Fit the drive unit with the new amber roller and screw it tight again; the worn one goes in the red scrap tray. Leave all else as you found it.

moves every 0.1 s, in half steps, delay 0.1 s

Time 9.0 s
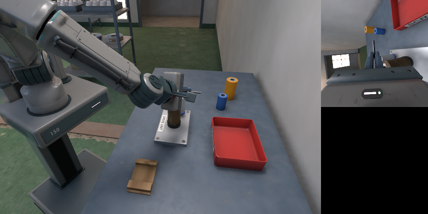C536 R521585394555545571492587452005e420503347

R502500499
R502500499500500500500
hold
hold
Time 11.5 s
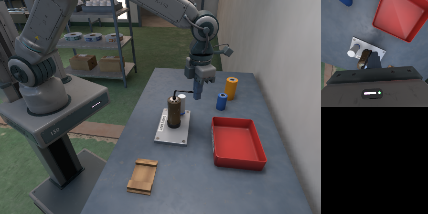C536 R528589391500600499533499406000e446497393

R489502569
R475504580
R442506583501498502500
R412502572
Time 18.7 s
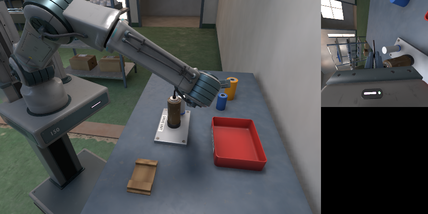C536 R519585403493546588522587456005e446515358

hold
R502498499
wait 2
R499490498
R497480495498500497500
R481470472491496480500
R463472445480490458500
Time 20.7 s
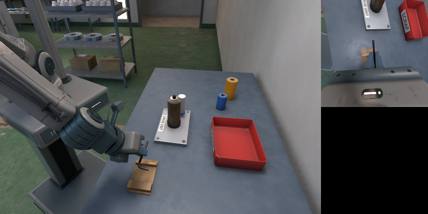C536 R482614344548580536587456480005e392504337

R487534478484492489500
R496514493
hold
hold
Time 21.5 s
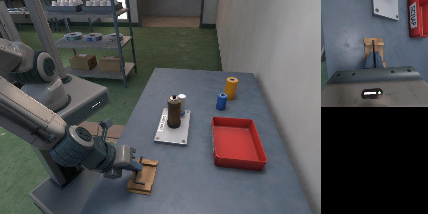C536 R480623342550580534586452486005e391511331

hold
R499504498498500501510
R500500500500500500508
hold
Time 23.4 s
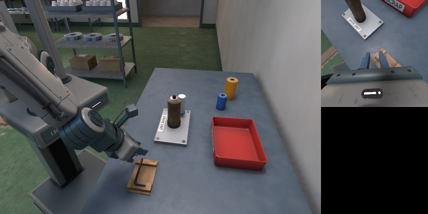C536 R484608355540578548553523418026e405496348

R534460559549590568500
R533460557544592571500
R534460559538592573500
R532460555530592571500
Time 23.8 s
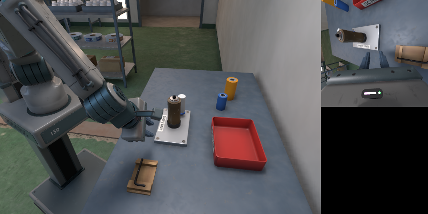C536 R490601365533580550487556418026e414491360

R533462552522594568500
R531464549514594564500
R531466549509594559500
R530468547505592555500
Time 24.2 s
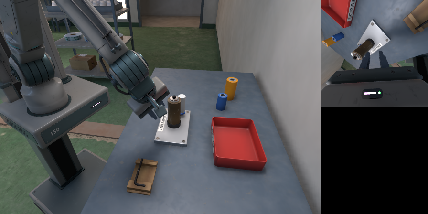C536 R497593376524587543420543457026e421485377

R528470544498592552500
R527472542493594548500
R527472542489594541500
R526476540487594538500
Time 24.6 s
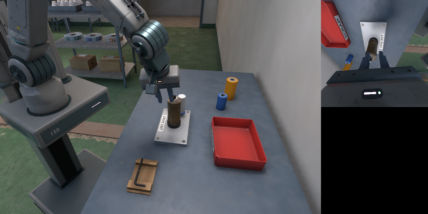C536 R503586386513596526403506525026e425482395

R528482539482598533500
R528490539479598531500
R523508535476584523500
R517524525479564515500
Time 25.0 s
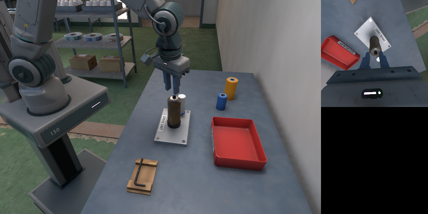C536 R508584394504600509433496574026e429483405

R509524511485538506500
hold
hold
hold
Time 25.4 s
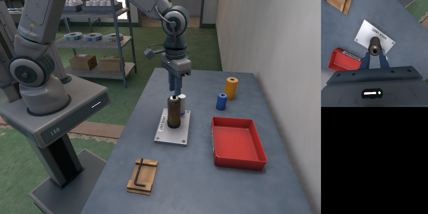C536 R509587396500600499452501588026e434486412

R497512502
R495524503
R497528502
R498522501
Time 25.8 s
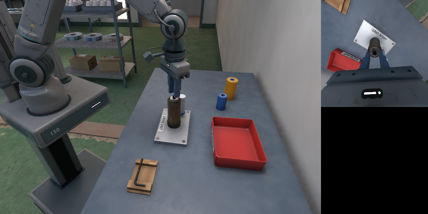C536 R509590396500600500452501588026e434486412

R498512501
hold
hold
R502500499500500500474
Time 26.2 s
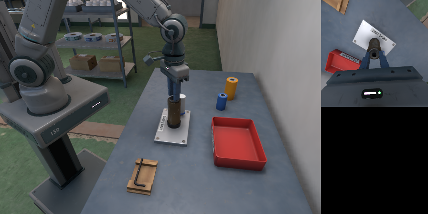C536 R508593396500600500452500588026e435487412

hold
hold
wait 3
R500500500501456502500
R498500501501410502500
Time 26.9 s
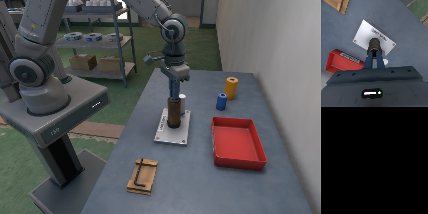C536 R509593396500600500452500588010e435487412

R498500501500386500500
R498500501500386500500
R498500501501386502500
R498500501501386502500
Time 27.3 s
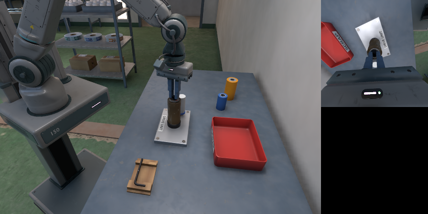C536 R509592396500600499407501537010e435486407

R498500501501386502500
R497500502500384500500
R497500502501384502500
R497500502501386502500
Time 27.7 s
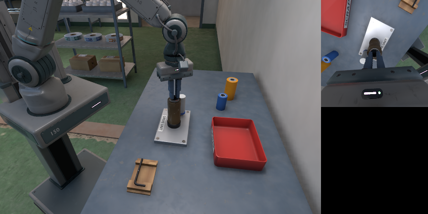C536 R509592396501600500414501449010e434486400

R497500502499386503500
R497500502498384501500
R496500500501384502500
R496500500501386502500
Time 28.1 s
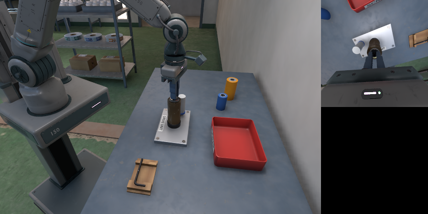C536 R509592396501600500477500403010e434487395

R496500500499386503500
R496502500498386501500
R496502500499386503500
R496502500501386502500
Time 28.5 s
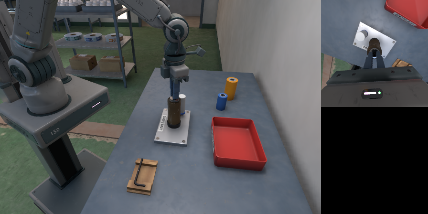C536 R509592396501600500554499416010e433488389

R496502500501384502500
R496502500500384500500
R496502500498386501500
R496502500498386501500
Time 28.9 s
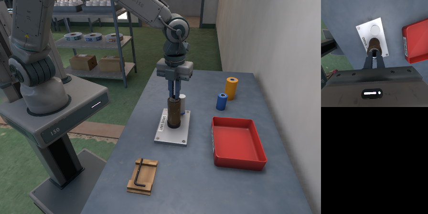C536 R509592396501600500596500471010e433489384

R497502499499386503500
R497502499501384502500
R498502501501384502500e501520453
R498502501501386502500
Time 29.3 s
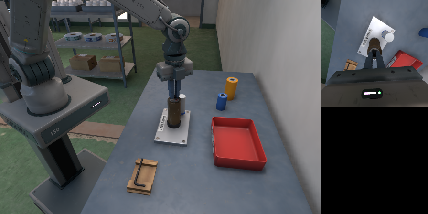C536 R509592396500600500582500558010e433492375

R498502501501386502500
R498502501500386500500
R498502501500384500500
R499500503501392502500
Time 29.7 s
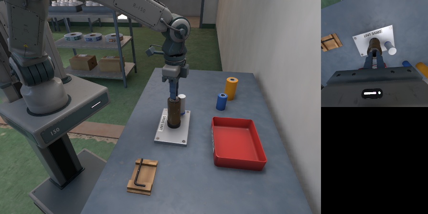C536 R509592396500600500526500597010e433496369

R499492503501430502500
R499482503
R499476503
R498476501500500500500
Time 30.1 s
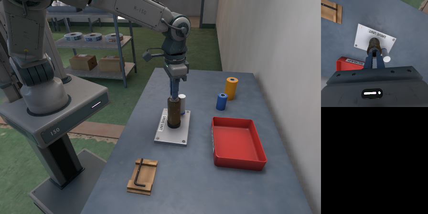C536 R509590396500600500475500597010e433499364

hold
R499494498
hold
hold
R491476501500520500500
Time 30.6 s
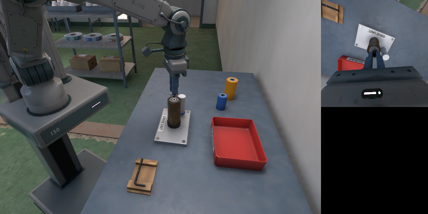C536 R508587396500600500475500597010e432498364

R480458505500546500500
R462470511500578500500
R450504513500600500500
R446540511500614500500
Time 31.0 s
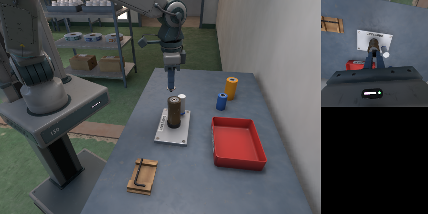C536 R504582397500600500504500600010e427492369

R444562512500616500500
R444580512500616500500
R445588513500616500500
R445594513500618500500
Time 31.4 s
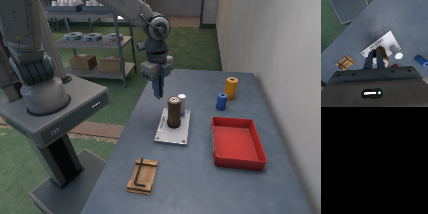C536 R492596400500600500581500559010e424485380

R447598512500614500500
R455596510500594500500
R467586508500568500500
R481558504500536500500
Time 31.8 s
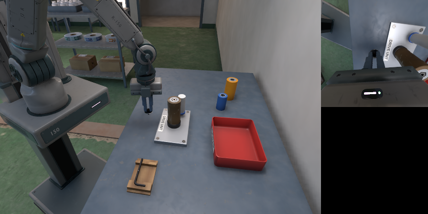C536 R483613402500600500600500496010e429486385

R494532501500514500500
R500518500
R500518500
R500514500
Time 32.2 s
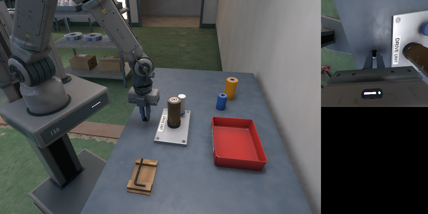C536 R481623403500600500598500480010e436490387

hold
hold
R500502500
R502500499500500500515
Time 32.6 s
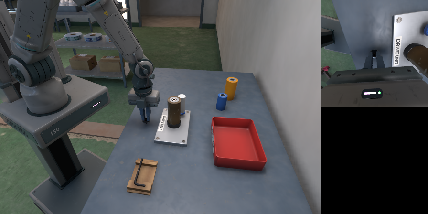C536 R481624403500600500598500480010e436490387

hold
hold
hold
R500498500
R500492500
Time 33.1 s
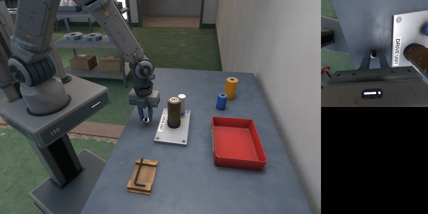C536 R481624403500600500598500480025e436490387

R500480500
R503448498499508498500
R510418497499518494500
R518394494499530491500
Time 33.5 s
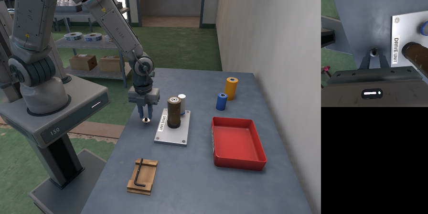C536 R482617402501600500597499476025e429485388

R522388494501538490500
R528386493502546487500
R534394491503558482540
R547426489509576476500
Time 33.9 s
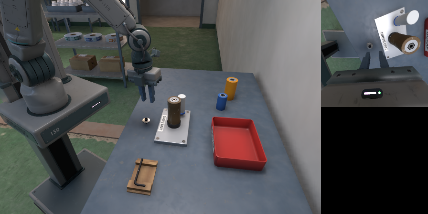C536 R486597401508600499589493454025e416478393

R556464486513592471500
R563502484520600470500
R563526484525600467500
R563546484528592469500
